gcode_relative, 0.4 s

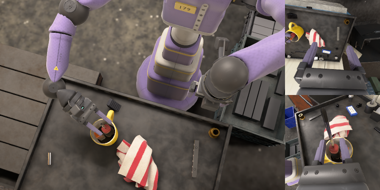R 488 -159 133, 33 87 -36, 94 -35 0, 32. L 369 83 320, 0 0 -100, 0 100 0, 68. Camera 557 -18 976, -22 -7 -97, -29 96 0

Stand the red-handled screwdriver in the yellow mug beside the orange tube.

T1 G91 G1 X-9.7 Y-26.2 Z22.9
